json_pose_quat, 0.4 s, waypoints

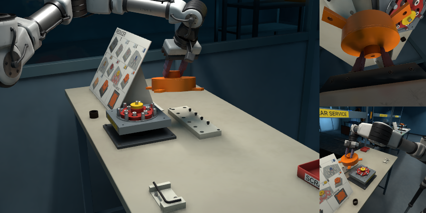R 767 161 181, -9 49 -87, -100 -3 9, 43. Base. Camera 263 -946 490, 36 87 -33, 92 -39 -3
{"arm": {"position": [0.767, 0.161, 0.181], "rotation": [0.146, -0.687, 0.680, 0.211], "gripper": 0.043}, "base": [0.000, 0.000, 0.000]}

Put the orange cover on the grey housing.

{"arm": {"position": [0.639, 0.148, 0.175], "rotation": [0.224, -0.722, 0.602, 0.259], "gripper": 0.023}}
